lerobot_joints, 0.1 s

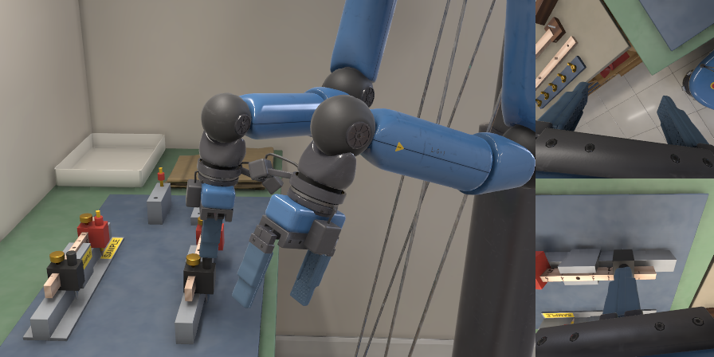R joints -35 12 88 -6 -93 39, 459 29 131, 15 -2 -99, 8 100 -1, 0. L joints 10 -15 125 0 -88 107, 408 274 190, 38 7 -92, -82 -45 -37, 94. Torso joints 817. Base. Camera 562 908 597, -21 -91 -36, -98 22 0
{"right_j1.pos": -35.4, "right_j2.pos": 11.9, "right_j3.pos": 87.7, "right_j4.pos": -5.6, "right_j5.pos": -93.5, "right_j6.pos": 39.4, "right_grip.pos": 0, "left_j1.pos": 10.1, "left_j2.pos": -15.3, "left_j3.pos": 125.2, "left_j4.pos": 0.0, "left_j5.pos": -87.6, "left_j6.pos": 107.3, "left_grip.pos": 100, "t1.pos": 817.3, "forward.pos": 0.0, "left.pos": 0.0, "turn_left.pos": 0.0}

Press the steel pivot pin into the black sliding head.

{"right_j1.pos": -34.9, "right_j2.pos": 11.7, "right_j3.pos": 87.6, "right_j4.pos": -5.3, "right_j5.pos": -93.4, "right_j6.pos": 38.9, "right_grip.pos": 0, "left_j1.pos": 10.0, "left_j2.pos": -14.9, "left_j3.pos": 125.1, "left_j4.pos": 0.0, "left_j5.pos": -88.0, "left_j6.pos": 107.3, "left_grip.pos": 100, "t1.pos": 816.0, "forward.pos": 0.2, "left.pos": 0.1, "turn_left.pos": 0.0}
